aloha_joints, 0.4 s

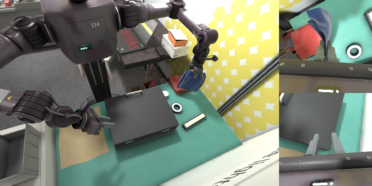R joints 83 53 -82 108 -56 17 42, 485 -50 282, 5 67 -74, 95 20 25, 28. L joints 111 96 -114 100 -83 -16 149, 374 564 200, 9 22 -97, 82 -57 -5, 4. Torso joints 784. Base. Camera 743 -65 848, -50 30 -82, 44 90 6
[1.941, 1.672, -1.990, 1.748, -1.453, -0.272, 2.602, 0.04, 1.448, 0.920, -1.440, 1.885, -0.972, 0.296, 0.741, 0.26, 0.784, 0.000, 0.000, 0.000]

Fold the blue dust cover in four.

[1.948, 1.677, -2.001, 1.740, -1.456, -0.282, 2.621, 0.00, 1.446, 0.920, -1.441, 1.883, -0.970, 0.295, 0.739, 0.26, 0.785, 0.000, 0.000, 0.000]
